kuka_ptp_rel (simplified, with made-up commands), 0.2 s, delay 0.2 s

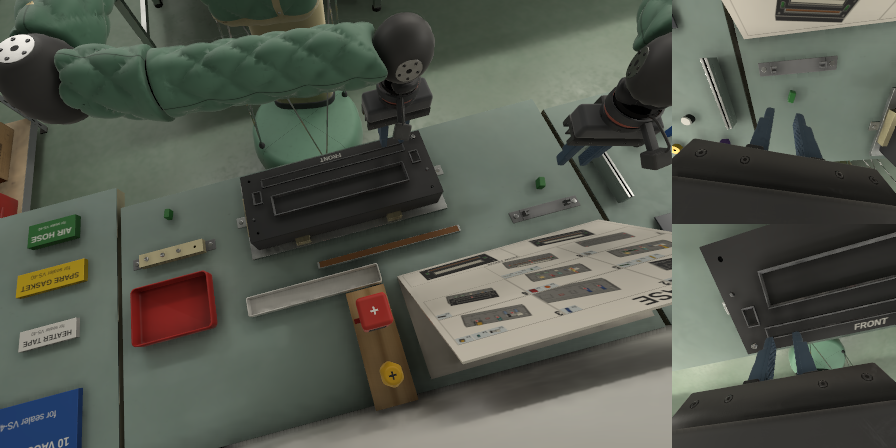R joints 92 -1 -92 97 -90 87 -95, 589 311 98, 1 0 -100, 23 -97 0, 25. L joints 120 82 -123 104 93 -86 16, 660 637 103, 0 0 -100, -8 -100 0, 28. Torso joints 567. Camera 975 241 665, -34 -7 -94, 1 100 -8

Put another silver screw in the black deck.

R: PTP_REL {A1 -0.07, A2 5.51, A3 -0.22, A4 2.41, A5 -0.09, A6 0.10, A7 -3.11}
L: PTP_REL {A1 -0.01, A2 0.07, A3 -0.01, A4 -0.04, A5 0.01, A6 0.03, A7 -0.10}
